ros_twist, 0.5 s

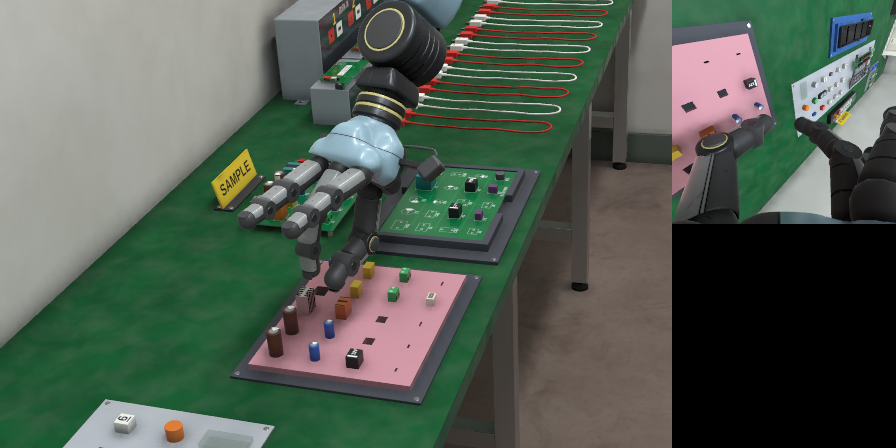R 537 408 116, 4 68 -74, 6 73 68, 28, tips 0 -27 176, 30 125 157, 0 24 178, -30 124 158. Camera -110 1329 736, 50 -74 -45, -85 -52 -9

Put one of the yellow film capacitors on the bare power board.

twist: {linear: {x: 0.010, y: -0.097, z: -0.030}, angular: {x: -0.45, y: -0.02, z: 0.33}}
gripper: {position: 0.028}
thumb: {thumb_x: 0.000, thumb_y: 0.000, thumb_z: 0.000}
index: {index_x: 0.000, index_y: 0.000, index_z: 0.000}
middle: {middle_x: 0.000, middle_y: 0.000, middle_z: 0.000}
ring: {ring_x: 0.000, ring_y: 0.000, ring_z: 0.000}
